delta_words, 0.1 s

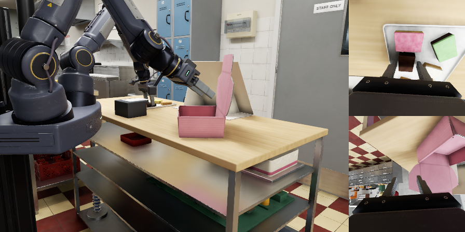R 94 92 794, 76 58 31, -38 1 92, 53. L -140 234 1505, 18 97 15, -61 0 79, 53. Base. Camera 1103, 0 20 98, 100 -1 0

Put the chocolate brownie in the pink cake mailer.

R right 0 tipaway 0 L down 8 tipaway 0
